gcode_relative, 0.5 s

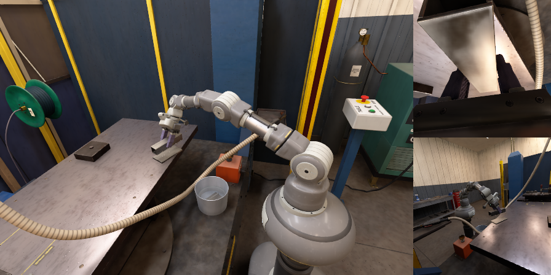R 697 -191 388, 25 42 -87, -90 42 -6, 44. Camera 179 644 983, 28 -81 -52, -95 -29 -6

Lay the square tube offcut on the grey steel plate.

G91 G1 X7.0 Y-5.7 Z-8.3 A0.9 B0.6 C0.4 S34.2
